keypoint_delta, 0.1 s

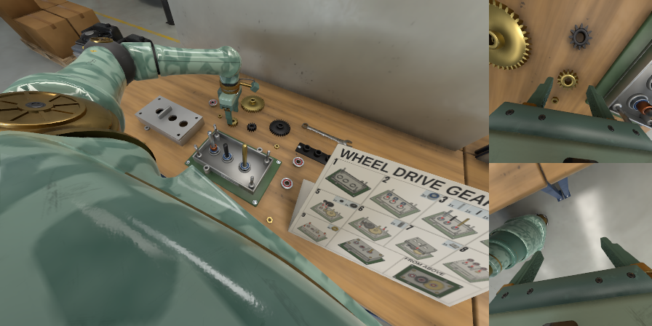R 445 409 -355, 1 100 -1, 77 -1 -64, 110. L -48 483 504, 0 100 0, -30 0 -95, 64. Base. Head 40 60. Camera 538, 0 87 50, 100 0 0

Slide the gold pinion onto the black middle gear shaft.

R500500500 L500502501
